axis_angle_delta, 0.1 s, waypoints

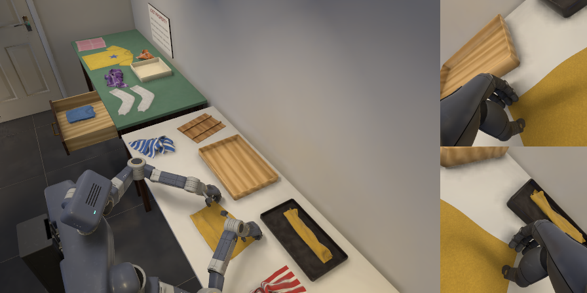R 657 -100 827, 0 0 -100, 99 14 0, 33, tips 15 23 124, 21 71 125, 4 71 125, -13 71 122, -27 73 109. L 611 167 827, -1 0 -100, -99 -14 1, 33, tips 15 -23 124, 21 -71 125, 4 -71 125, -12 -72 122, -28 -73 109. Base. Camera 108 -763 2159, 38 65 -66, 86 -50 0

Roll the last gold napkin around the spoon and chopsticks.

right position: 0.0 -0.1 -1.0; rotation: -0.52 0.85 -0.08 0.9; gripper: 3.3; thumb: 0.0 0.0 0.0; index: 0.0 0.0 0.0; middle: 0.0 0.0 0.0; ring: 0.0 0.0 0.0; little: 0.0 -0.1 0.0
left position: 0.0 0.0 -1.0; rotation: -0.35 0.57 -0.74 0.8; gripper: 3.3; thumb: 0.0 0.0 0.0; index: 0.0 0.0 0.0; middle: 0.0 0.0 0.0; ring: 0.0 0.1 0.0; little: 0.0 0.0 0.0
base: 0.0 0.0 0.0
